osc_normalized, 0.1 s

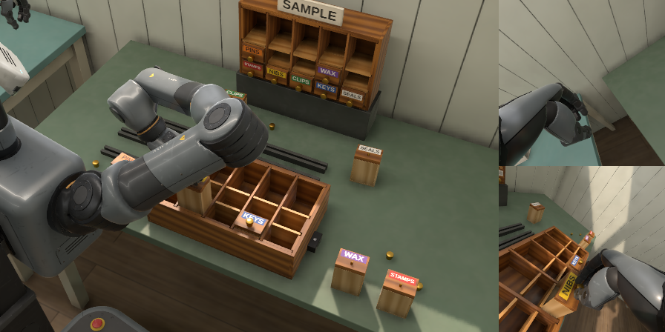R 330 -202 209, 3 -4 -100, 17 -98 4, 6, tips 17 35 123, 25 58 124, 6 58 124, -14 43 56. L 480 537 265, 0 0 -100, -97 -26 0, 20, tips 17 -29 124, 25 -65 125, 6 -65 124, -13 -40 66. Base. Camera -298 -806 1164, 56 39 -73, 57 -82 0

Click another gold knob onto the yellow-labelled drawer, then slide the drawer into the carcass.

[0.000, 0.000, -0.057, 0.000, 0.000, 0.000, 1.00, 0.000, 0.000, 0.000, 0.000, 0.000, 0.000, 0.000, 0.000, 0.000, 0.000, 0.000, 0.000, 0.000, 0.000, 0.000, 0.000, 0.000, 0.000, 0.58, 0.000, 0.000, 0.000, 0.000, 0.000, 0.000, 0.000, 0.000, 0.000, 0.000, 0.000, 0.000, 0.000, 0.000, 0.000]
